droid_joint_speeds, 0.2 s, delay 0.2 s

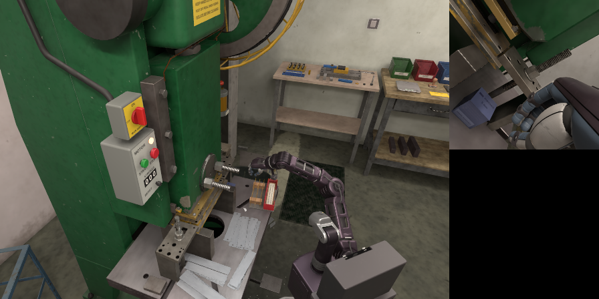R joints 128 18 -85 72 96 -68 11, 548 37 948, 35 1 -94, 65 71 26, 8, tips 13 29 104, 20 49 105, 5 50 105, -9 33 55, -18 32 50. Torso joints 267. Base. Camera -434 581 1866, 76 -30 -57, -37 -93 0

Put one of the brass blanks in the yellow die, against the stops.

[-0.34, -0.21, -0.02, -0.50, 0.06, -0.15, -0.78, 0.90, 0.000, 0.000, 0.000, 0.000, 0.000, 0.000, 0.000, 0.000, 0.000, 0.000, 0.000, 0.000, 0.000, 0.000, 0.000, 0.000, 0.000, 0.000, 0.00]
